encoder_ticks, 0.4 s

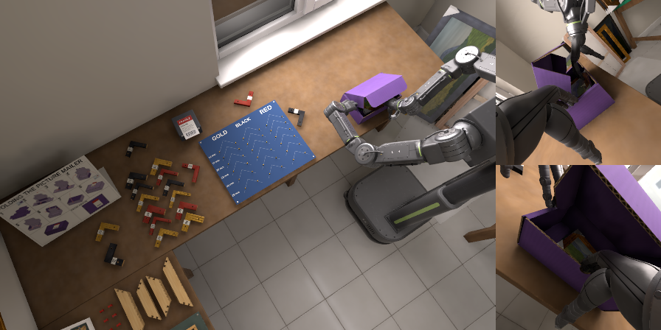R joints 60 12 -117 94 20 -73 113, 404 11 814, -7 0 -100, 100 -5 -7, 81, tips 12 -10 103, 18 89 104, 3 89 105, -11 90 102, -24 88 86. L joints 29 33 -38 64 94 -69 -92, 488 191 839, 2 -19 -98, -2 98 -19, 81, tips 13 11 103, 17 -88 105, 4 -90 105, -10 -90 102, -23 -87 86. Torso joints 849. Base. Camera 60 1050 2444, 27 -17 -95, -53 -85 -1
2729,2189,721,3115,2279,1216,3333,81,12,-10,103,18,89,104,3,89,105,-11,90,102,-24,88,86,2376,2426,1616,2780,3115,1265,1006,81,13,11,103,17,-88,105,4,-90,105,-10,-90,102,-23,-87,86,849,0,0,2048

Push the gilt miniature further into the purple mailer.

2757,2178,762,3092,2480,1266,3222,81,13,-10,103,18,89,104,3,90,105,-11,90,102,-24,88,86,2377,2424,1608,2777,3104,1268,1011,81,13,10,103,17,-89,104,6,-82,106,-10,-90,102,-24,-89,86,849,0,0,2048
